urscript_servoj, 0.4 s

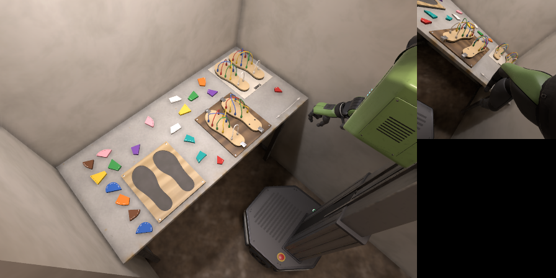R joints -47 16 125 -40 14, 222 -220 126, 0 -5 -100, 100 2 0, 9, tips 15 29 124, 15 64 125, 7 43 74, -10 40 66. Torso joints 916. Base. Camera 151 586 1105, 33 -37 -87, -74 -67 1
servoj([-0.8271, 0.2873, 2.1752, -0.7044, 0.2389])
rq_move(230)
set_thumb([0.015, 0.029, 0.124])
set_index([0.015, 0.064, 0.125])
set_middle([0.007, 0.043, 0.074])
set_ring([-0.010, 0.040, 0.066])
set_torso([0.916])
set_base([0.000, 0.000, 0.0000])

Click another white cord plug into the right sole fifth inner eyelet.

servoj([-0.8315, 0.2888, 2.1765, -0.7010, 0.2407])
set_base([0.000, 0.000, 0.0878])
